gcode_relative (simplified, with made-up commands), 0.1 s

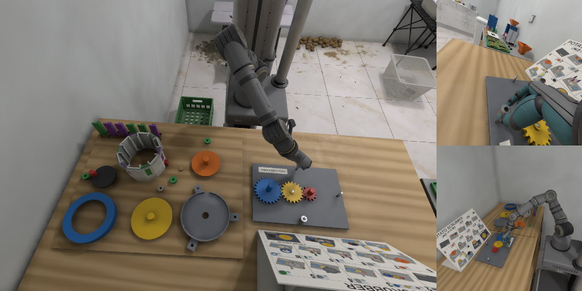R 442 186 908, -25 22 -94, 64 77 1, 5, tips 14 28 104, 14 53 105, 6 38 52. Base. Camera 830 -87 1621, -53 -4 -85, -8 100 0

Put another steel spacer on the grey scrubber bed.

G91 G1 X0.1 Y-0.1 Z-2.6 A0.0 B0.0 C0.0 S0.0
